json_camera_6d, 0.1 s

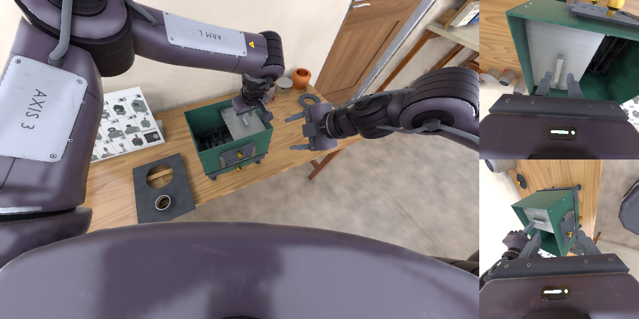R 161 -79 487, -45 1 89, 20 98 9, 74. L 23 -171 616, -11 19 98, -89 41 -18, 32. Base. Camera 754, 0 -50 -87
{"right": {"position": [0.161, -0.079, 0.487], "rotation": [0.871, -0.222, 0.438, 0.202, 0.975, 0.092], "gripper": 0.074}, "left": {"position": [0.023, -0.171, 0.616], "rotation": [0.433, 0.893, -0.121, -0.894, 0.409, -0.182], "gripper": 0.032}, "base": [0.000, 0.000, 0.000]}

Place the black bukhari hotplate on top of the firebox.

{"right": {"position": [0.146, -0.053, 0.499], "rotation": [0.809, -0.437, 0.393, 0.417, 0.898, 0.139], "gripper": 0.074}, "left": {"position": [0.017, -0.169, 0.605], "rotation": [0.553, 0.817, -0.164, -0.831, 0.526, -0.180], "gripper": 0.056}, "base": [0.000, 0.000, 0.000]}
